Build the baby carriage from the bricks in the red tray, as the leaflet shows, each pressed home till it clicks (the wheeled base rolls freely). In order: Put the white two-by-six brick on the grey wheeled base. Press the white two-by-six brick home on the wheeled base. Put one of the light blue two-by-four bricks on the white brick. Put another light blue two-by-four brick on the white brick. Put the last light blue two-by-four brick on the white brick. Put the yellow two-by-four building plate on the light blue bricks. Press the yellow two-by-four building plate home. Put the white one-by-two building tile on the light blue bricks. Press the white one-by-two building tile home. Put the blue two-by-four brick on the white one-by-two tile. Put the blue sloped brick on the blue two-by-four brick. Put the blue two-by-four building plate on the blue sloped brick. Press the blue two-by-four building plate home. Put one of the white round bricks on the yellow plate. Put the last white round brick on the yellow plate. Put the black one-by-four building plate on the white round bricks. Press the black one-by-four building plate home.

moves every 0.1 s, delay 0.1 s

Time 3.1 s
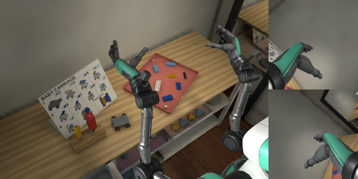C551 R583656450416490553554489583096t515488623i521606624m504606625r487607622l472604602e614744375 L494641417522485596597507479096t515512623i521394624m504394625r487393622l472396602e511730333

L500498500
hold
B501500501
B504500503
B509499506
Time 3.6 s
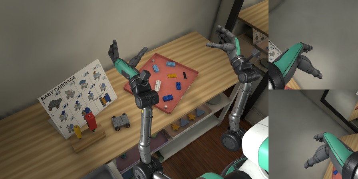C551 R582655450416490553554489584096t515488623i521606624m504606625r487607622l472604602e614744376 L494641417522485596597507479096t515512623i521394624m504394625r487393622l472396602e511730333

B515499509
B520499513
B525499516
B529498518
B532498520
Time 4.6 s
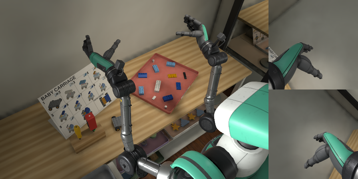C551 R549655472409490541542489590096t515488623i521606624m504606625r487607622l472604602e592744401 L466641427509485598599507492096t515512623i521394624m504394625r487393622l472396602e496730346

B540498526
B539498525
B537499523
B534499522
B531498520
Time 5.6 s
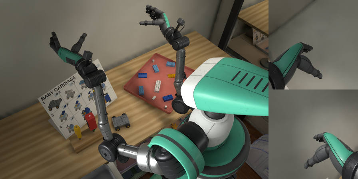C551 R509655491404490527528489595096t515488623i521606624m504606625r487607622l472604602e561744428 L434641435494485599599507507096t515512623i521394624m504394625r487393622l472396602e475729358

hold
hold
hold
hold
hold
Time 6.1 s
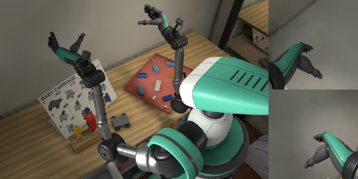C551 R509655491404490527528489595096t515488623i521606624m504606625r487607622l472604602e560744429 L433641434494484599599507508096t515512623i521394624m504394625r487393622l472396602e473729359

hold
L500500500
hold
hold
hold
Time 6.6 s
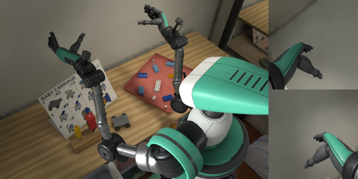C551 R508655492404490527528489595096t515488623i521606624m504606625r487607622l472604602e560744429 L433641435494485599599507507096t515512623i521394624m504394625r487393622l472396602e473730359

hold
Ri501500500r500495501
Rm501500500r500472499l501485506
Ri502500500m502500500r501440477l505454502
Rr502441452l507436478
Rr504465447l506451454
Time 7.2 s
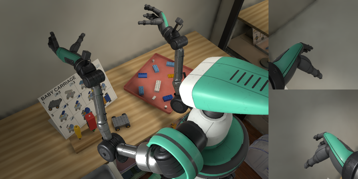C551 R508655492404490527528489595096t515488623i523605624m505606625r485560612l473573609e560744429 L433641435494485599599507507096t515512623i521394624m504394625r487393622l472396602e473730359

Rr502491466l504479458
Rl501499476
Rl501501495
R500506500t500504501i501493501m500496500r500500499l501501497e507505501 L500504497499501500500
R501520500t500510501i501487501m500490500e523517504 L499515489496503498500
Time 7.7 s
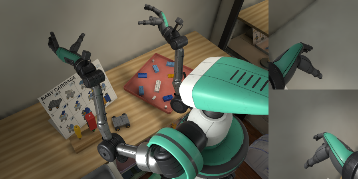C551 R508655492404490527528489595096t515488623i523605624m506606625r490540567l479538562e560744429 L433641435494485599599507507096t515512623i521394624m504394625r487393622l472396602e473730359

R501535501t500511501i500486501m500488500l500501498e543528509 L497527480493504497500
R502547501500500498500t500512500i500488500m500488500e560531514 L496535474490506497500
R503555501499498494500t500512500i500488500m500488500e572525520 L496539472489507496500
R504560503497496489500t500513500i500489500m500488500e576515524 L496540471489507496500
R506561505496494483500t500513500i500495500m500488500e566507517 L496541471489507496500
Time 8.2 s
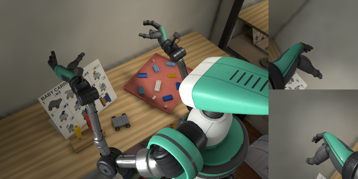C551 R509679492403496526526489596067t515505624i524584626m506589625r490540566l479539560e584756434 L431659423503500600600501497096t515512623i521394624m504394625r487393622l472396602e473736345

R506562505496493478500t500505500i500495500m500495500e553501511 L495542471488508496500
R507560506497491475500t500503500m500495500e546496512 L494542470488508495500
R507559507498490472500i500499500m500499500e543490516 L494542470488507495500
R508557508499489471500t501514498i499494499m500492498r500500498l500500499e539485519 L495542471488507496500
R509555509501487472500t500503500i500499500m501498500r500500499l501500500e537481519 L496541472489507496500
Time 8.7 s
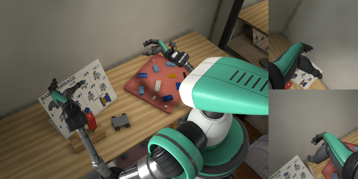C551 R513714495408539510506487599050t515514624i524578626m506579625r490540566l479539560e614756442 L429682406517520597598491485096t515512623i521394624m504394625r487393622l472396602e477744327

R510554509503485474500t500511499i500493499m500494499r500500499l500500499e535479518 L495542472489508496500
R511553510505483476500t499495501i500502500m500502501r500500501l500500501e534477518 L494542471488508496500
R511552510507480478500i500502500 L494542471488507495500
R511547510508478480500 L495542471488507495500
R512542510509477482500 L495542472488507496500
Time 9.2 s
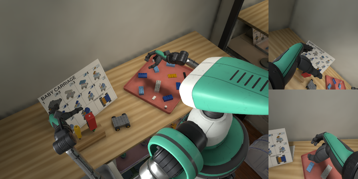C551 R520744499435575490468484593044t515518624i523577625m506577625r490540566l478539560e633745451 L427706390532537587594479475096t515512623i521394624m504394625r487393622l472396602e483747314

R512538510510477483500 L495542472488507496500
R512534510511477484500 L495543472489507495500
R512532509511476485500 L495543471489507495500
R511530509510474487500 L494543471488507496500
R511529509508473488500 L494542472488508496500
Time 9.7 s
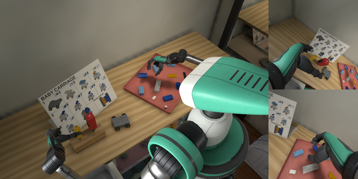C551 R528765504467593484427485567046t515517624i524577625m506577625r490540566l478539560e639732460 L425730374546551573588466468096t515512623i521394624m504394625r487393622l472396602e487747305

R512530509507473487500 L495542472488508496500
R512534508507474487500 L495543472488507496500
R510537507506477489500 L495543472488507496500
R507538505504484492500 L495542473489507496500
R504534503503492496500 L496539474489506496500
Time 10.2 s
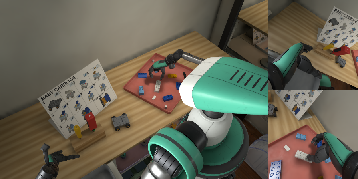C551 R535783508494599486403498526046t515517624i524577625m506577625r490540566l478539560e632731464 L422753358559560553580452465096t515512623i521394624m504394625r487393622l472396602e488744298

R502528501 L497534478491505497500
R502520500 L497527482492504498500
R501510500500500500500 L498521486494503498500
L498514490496503499500
L499507495
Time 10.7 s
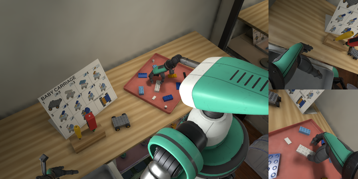C551 R536794508497599488402500522046t515517624i524577625m506577625r490540566l478539560e629735463 L421769348567563540575443466096t515512623i521394624m504394625r487393622l472396602e486741295

R500499500 L499502499499500500500
hold
hold
hold
R503503498
R506506496
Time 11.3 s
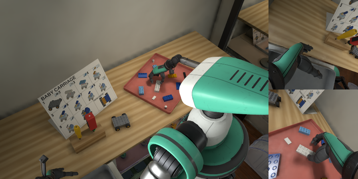C551 R536794508497599488402500522046t515517624i524577625m506577625r490540566l478539560e629735463 L421771347567564538574442466096t515512623i521394624m504394625r487393622l472396602e485740295

R506507496500501500500
R504506498
R502504499
hold
hold
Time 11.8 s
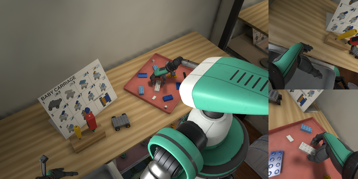C551 R538797507497599488403500523046t515517624i524577625m506577625r490540566l478539560e631735462 L421771347567564538574442466096t515512623i521394624m504394625r487393622l472396602e485740295

hold
R500505500t500506500i500495500m500495500
R500511500
R500511500m500495500
R500508500t500505500i500496500m500495500
R500504500t500504500i500496500m500495500
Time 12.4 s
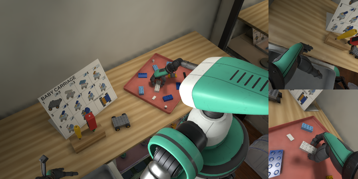C551 R538801507497599488403500523036t515522625i524573625m506572625r490540566l478539560e630736461 L421771347567564538574442466096t515512623i521394624m504394625r487393622l472396602e485740295

R500502500t500504500i500496500m500495500
Rt500505500i500496500m500498500
R500501500t500500499i500496500m501500500
Rt501508498i500497499m500496498l501500499
Rt502524492i499490497m500488495r500500498l501500498
Rt504539484i498483494m499481492r500500497l501500497
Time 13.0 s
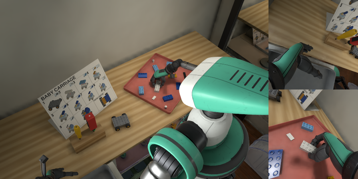C551 R538802507497599488403500523028t515525624i524568625m506568625r490540566l479539560e629737461 L421771347567564538574442466096t515512623i521394624m504394625r487393622l472396602e485740295

Rt505542481i497480493m499479491
Rr500500497l501500497
Rr500500497
R500498500l500500498
R500488500r500500497l500500498
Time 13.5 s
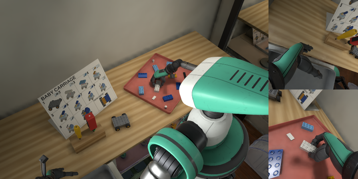C551 R538802507497599488403500523026t515527624i523567625m507567625r490540562l479539556e629737461 L421771347567564538574442466096t515512623i521394624m504394625r487393622l472396602e485740295

R499474499
R497462496501501500500r500501497l500501498
R494455491503502501500
R488450482508506504500
R481450472514510507500r500501498l500501498
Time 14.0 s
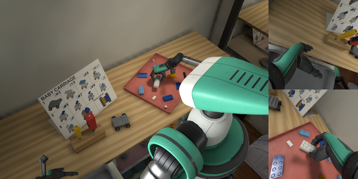C551 R536785505496600492403498525026t515527624i523567625m507567625r490540558l478540553e634732463 L421771347567564538574442466096t515512623i521394624m504394625r487393622l472396602e485740295

R473457462516514511500e512504490
R467465456514518514500e497527481
R463473453508520513500r499502499l500501499
R460480452501520512500 L500500500
R458487452495520510500
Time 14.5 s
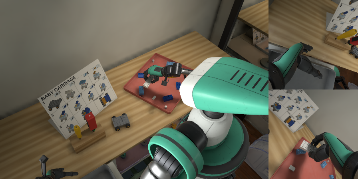C551 R519765484478596518418472549026t515527624i523567625m506567625r490542556l478542551e635739456 L421770347567564538574442466096t515512623i521394624m504394625r487393622l472396602e485740295

R457493451492520507500
R457499450491520506500
R457504450489520505500
R457510451487519501500e437511468
R457516452486518497500e437496486
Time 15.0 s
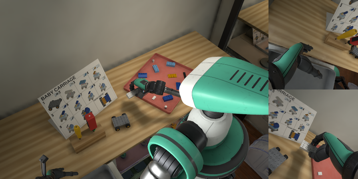C551 R496764457472595511446475580026t515527624i523567625m507567625r490543556l478542551e604759438 L421770347567564538574442466096t515512623i521394624m504394625r487393622l472396602e485740295

R460524457487517492500e441489489
R465532464488515490500e447489479
R474536472491510491500e464491483
R484537482495505494500e480490500
R493532492498502497500e492492509
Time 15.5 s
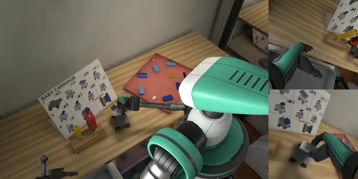C551 R478780437487599497467498594026t515527624i523567625m507567625r490543556l478542551e576755429 L420771347567564538574442466096t515512623i521394624m504394625r487393622l472396602e485740295

R498525498e499497506
R500518499
R500513499
hold
R500502500
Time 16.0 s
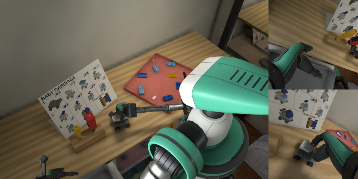C551 R477791436489599496468500595026t515527624i523567625m507567625r490543556l478542551e574753430 L421771347567564538574442466096t515512623i521394624m504394625r487393622l472396602e486740295

hold
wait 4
R501501499500499500500
R501503497500498500500
R501504497
R501504498500499500500
